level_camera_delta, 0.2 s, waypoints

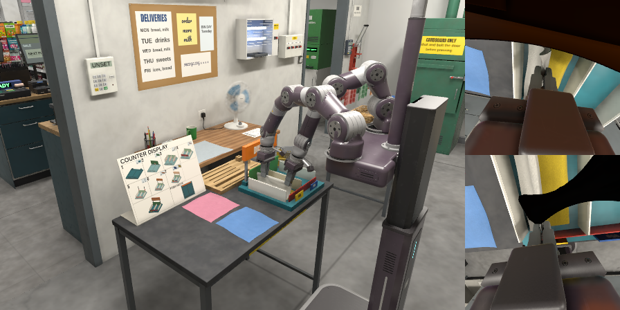R 264 734 1460, -22 97 10, 64 7 76, 7. L 157 733 1553, -5 100 -6, 65 8 76, 8. Base. Camera 832, 0 37 93, 100 1 0

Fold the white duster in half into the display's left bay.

R508511509500500500497 L508510508500500500498 B500500500
